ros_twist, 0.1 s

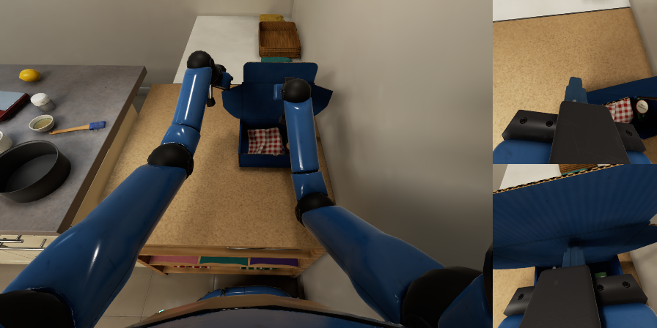R 780 -176 254, 82 -5 -58, -6 -100 0, 0. L 842 38 235, 59 -28 -76, -43 -90 0, 0. Base. Head -3 54. Camera 103 -4 752, 58 -3 -81, -5 -100 0

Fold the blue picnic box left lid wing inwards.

right_twist: {linear: {x: 0.000, y: 0.000, z: 0.000}, angular: {x: 0.00, y: 0.00, z: 0.00}}
right_gripper: {position: 0.000}
left_twist: {linear: {x: -0.046, y: 0.002, z: -0.002}, angular: {x: 0.00, y: 0.00, z: 0.00}}
left_gripper: {position: 0.000}
cmd_vel: {linear: {x: 0.000, y: 0.000}, angular: {z: 0.00}}
head: {pan: 0.00, tilt: 0.00}
